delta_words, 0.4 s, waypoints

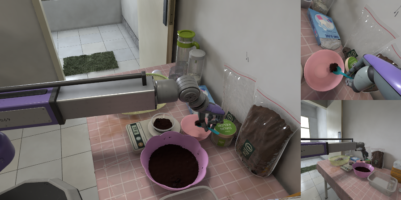R 215 621 557, 9 97 -23, 85 5 53, 4, tips 14 39 123, 22 57 122, 4 59 120, -9 31 78, -18 32 70. Camera 727, 0 66 75, 100 0 0

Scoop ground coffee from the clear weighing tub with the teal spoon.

R left 6 away 10 tipnear 15 tipright 10 close 4t500510496i500496499m500496498r500500499l500500500
